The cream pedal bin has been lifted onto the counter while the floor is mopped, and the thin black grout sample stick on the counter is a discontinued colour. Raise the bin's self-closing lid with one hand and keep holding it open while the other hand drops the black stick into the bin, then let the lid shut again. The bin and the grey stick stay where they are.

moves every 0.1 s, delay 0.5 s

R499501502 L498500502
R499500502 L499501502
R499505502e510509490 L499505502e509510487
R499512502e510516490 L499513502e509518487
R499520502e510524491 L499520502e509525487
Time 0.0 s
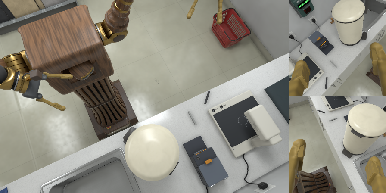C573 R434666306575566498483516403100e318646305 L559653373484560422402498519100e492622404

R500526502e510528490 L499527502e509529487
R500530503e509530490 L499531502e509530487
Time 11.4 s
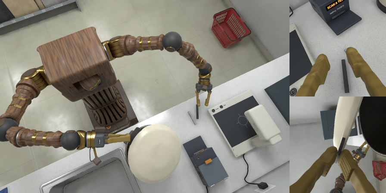C573 R488696270597522506477593530004e359697283 L592784326501556417400500499030e534699388

L498523499
L498516499
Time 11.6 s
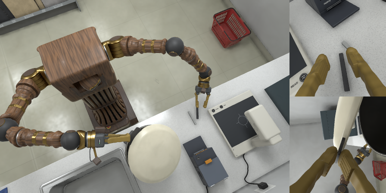C573 R488696270597522506477593530004e359697283 L593795327496557418400500505030e538708388

L498508501
L498503501
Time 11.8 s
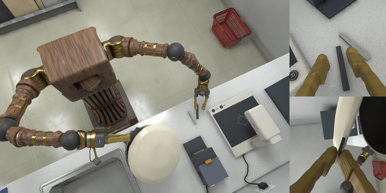C573 R488696270597522506477593530004e359697283 L593803326495557418400500506030e541718386

hold
L498498502
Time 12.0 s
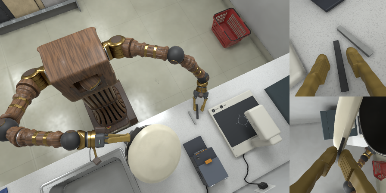C573 R488696270597522506477593530004e359697283 L593810326494557418400500506030e542724384

hold
hold
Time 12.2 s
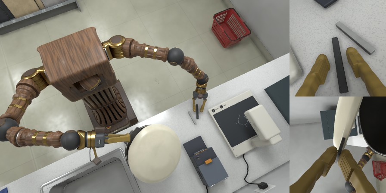C573 R488696270597522506477593530004e359697283 L593814325495557418400500506030e542727384

L498498502500500500470
hold
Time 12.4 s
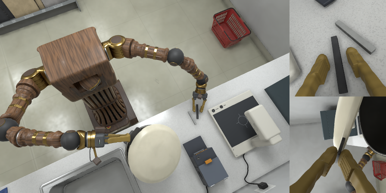C573 R488696270597522506477593530004e359697283 L593815325495557418400500506030e542728384

hold
hold
